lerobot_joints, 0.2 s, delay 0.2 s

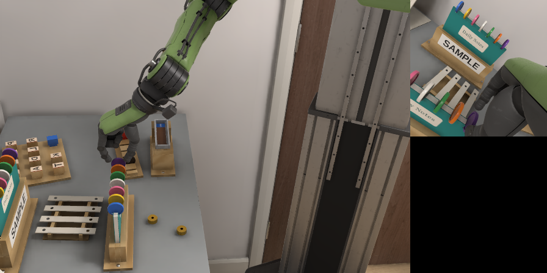R joints -22 43 102 -67 80, 344 -474 154, 0 -5 -100, 52 -85 5, 14, tips 15 26 124, 15 67 125, 7 44 74, -10 40 66. Torso joints 929. Base. Camera 1094 18 787, -78 -30 -54, -38 92 5
{"j1.pos": -21.7, "j2.pos": 42.9, "j3.pos": 101.6, "j4.pos": -66.5, "j5.pos": 79.6, "grip.pos": 14, "thumb_x.pos": 15.1, "thumb_y.pos": 26.4, "thumb_z.pos": 124.2, "index_x.pos": 15.3, "index_y.pos": 66.8, "index_z.pos": 125.4, "middle_x.pos": 6.5, "middle_y.pos": 43.7, "middle_z.pos": 73.8, "ring_x.pos": -9.9, "ring_y.pos": 40.3, "ring_z.pos": 66.2, "t1.pos": 929.2, "forward.pos": 0.0, "left.pos": 0.0, "turn_left.pos": 0.0}

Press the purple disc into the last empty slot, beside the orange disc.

{"j1.pos": -21.6, "j2.pos": 42.9, "j3.pos": 101.5, "j4.pos": -66.5, "j5.pos": 79.6, "grip.pos": 6, "thumb_x.pos": 15.2, "thumb_y.pos": 30.4, "thumb_z.pos": 123.3, "index_x.pos": 15.3, "index_y.pos": 61.0, "index_z.pos": 124.6, "middle_x.pos": 6.5, "middle_y.pos": 43.8, "middle_z.pos": 74.0, "ring_x.pos": -9.9, "ring_y.pos": 40.3, "ring_z.pos": 66.3, "t1.pos": 929.1, "forward.pos": -0.1, "left.pos": 0.0, "turn_left.pos": 0.0}
